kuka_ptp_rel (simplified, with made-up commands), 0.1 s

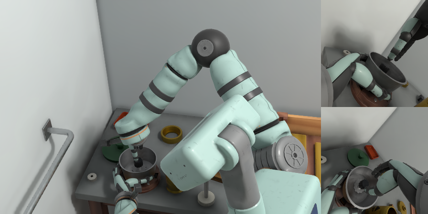R joints 147 51 -145 113 -110 75 -64, 534 -261 110, 0 0 -100, 45 -89 0, 37, tips 13 15 104, 18 64 105, 4 64 105. L joints 62 7 -57 77 2 -20 135, 531 -246 47, -8 -98 -17, -100 8 0, 81, tips 13 14 101, 18 -98 99, 4 -96 102. Torso joints 145. Base. Camera -81 553 1072, 42 -66 -62, -86 -50 -5

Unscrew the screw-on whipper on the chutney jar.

R: PTP_REL {A1 -1.09, A2 -0.80, A3 0.48, A4 -1.12, A5 1.12, A6 1.27, A7 1.42}
R: GRIP(37.6)
L: GRIP(80.5)
